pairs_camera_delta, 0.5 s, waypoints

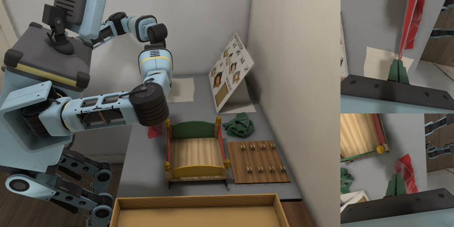R -45 -53 1083, 6 81 58, -100 3 6, 2. L -45 -190 1274, 6 81 58, -100 4 5, 2. Base. Camera 1527, -7 -81 -58

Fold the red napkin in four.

R: position x=+41 y=+24 z=+17 rotation rx=+0.0 ry=+0.1 rz=-0.1 | L: position x=+42 y=+25 z=+16 rotation rx=+0.0 ry=+0.1 rz=-0.1 grip=-1 | base forward=+0 left=+0 turn_left=+0.0
